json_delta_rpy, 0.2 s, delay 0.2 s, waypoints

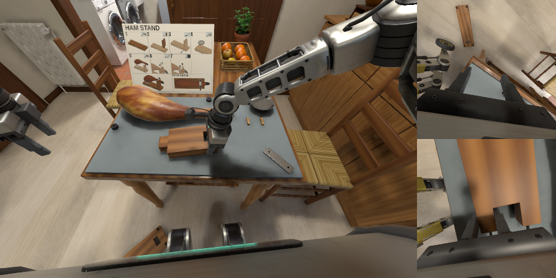R 396 -35 803, -1 20 -98, 100 1 -1, 32. L 395 434 898, -1 2 -100, 95 31 0, 66. Base. Head -5 53. Camera 114 -7 1227, 60 -5 -80, -9 -100 0

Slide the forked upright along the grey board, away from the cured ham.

{"right": {"position": {"x": 14.0, "y": -76.4, "z": 1.3}, "rotation": {"roll": 0.4, "pitch": -0.7, "yaw": 23.6}, "grip": 0.00}, "left": {"position": {"x": -0.2, "y": 0.2, "z": 0.0}}}
